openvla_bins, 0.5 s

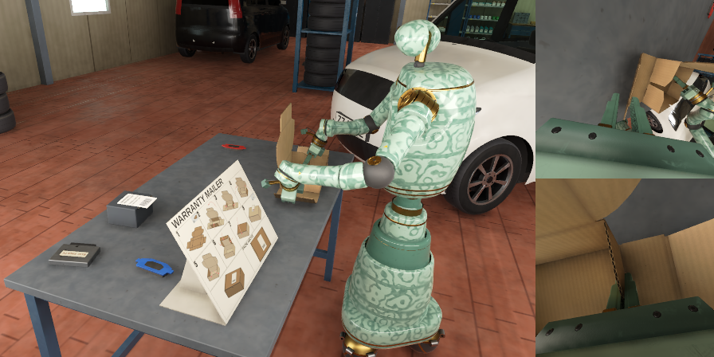R 175 -68 1926, -44 77 47, 23 -40 89, 2. L 90 62 1501, 11 38 92, 20 -91 35, 20. Base. Camera 1571, 4 -90 -43

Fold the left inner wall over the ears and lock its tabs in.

128 128 128 128 128 128 0 126 146 131 141 135 124 47 128 128 128
